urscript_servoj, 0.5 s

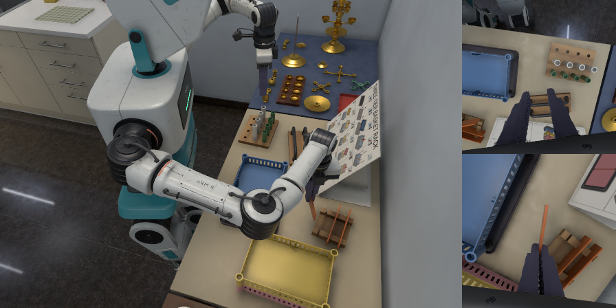R joints 79 24 -89 81 -100 84 -36, 514 -105 128, 1 0 -100, 100 6 1, 3. L joints 110 55 -90 120 108 -98 66, 369 220 330, 0 -1 -100, 0 100 -1, 29. Torso joints 388. Base. Camera 316 -692 969, -6 68 -73, 100 3 -5
servoj([1.3772, 0.4160, -1.5571, 1.4179, -1.7402, 1.4730, -0.6258]) # right
rq_move(250) # right
servoj([1.9176, 0.9657, -1.5660, 2.0978, 1.8880, -1.7117, 1.1587]) # left
rq_move(196) # left
set_torso([0.388])
set_base([0.000, 0.000, 0.0000])

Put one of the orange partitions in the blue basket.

servoj([1.3850, 0.4295, -1.5803, 1.6245, -1.7473, 1.4864, -0.7914]) # right
rq_move(254) # right
